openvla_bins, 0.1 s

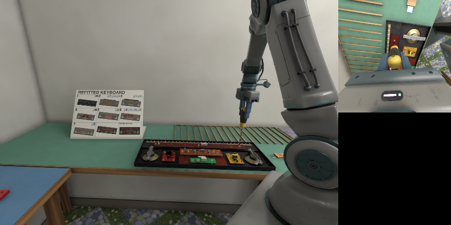R 363 9 793, -1 95 31, 16 30 -94, 32. Base. Camera 445, 1 -95 -30

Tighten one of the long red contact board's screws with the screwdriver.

128 128 128 129 86 114 52 128 128 128
